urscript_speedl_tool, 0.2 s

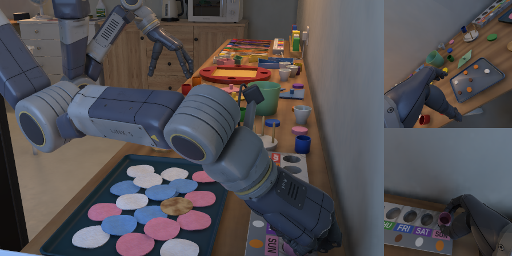R 146 334 471, 12 89 43, 92 6 -39, 29, tips 16 24 124, 24 69 125, 6 67 125, -10 43 56, -22 42 50. L -70 261 1181, 0 100 0, -97 0 22, 96, tips 15 12 123, 21 -106 124, 4 -106 125, -13 -107 122, -28 -104 102. Base. Camera 384, 0 35 94, 100 1 0

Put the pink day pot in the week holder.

speedl(in_tool([-0.015, -0.009, 0.031, -0.13, -0.02, -0.06]), a=5) # right
rq_move(218) # right
set_thumb([0.000, 0.000, 0.000]) # right
set_index([0.000, 0.000, 0.000]) # right
set_middle([0.000, 0.000, 0.000]) # right
set_ring([0.000, 0.000, 0.000]) # right
set_little([0.000, 0.000, 0.000]) # right
speedl(in_tool([-0.001, 0.002, 0.000, 0.00, 0.00, 0.00]), a=5) # left
rq_move(0) # left
set_thumb([0.000, 0.000, 0.000]) # left
set_index([0.000, 0.000, 0.000]) # left
set_middle([0.000, 0.000, 0.000]) # left
set_ring([0.000, 0.000, 0.000]) # left
set_little([0.000, 0.000, 0.000]) # left
set_base([0.000, 0.000, 0.00])
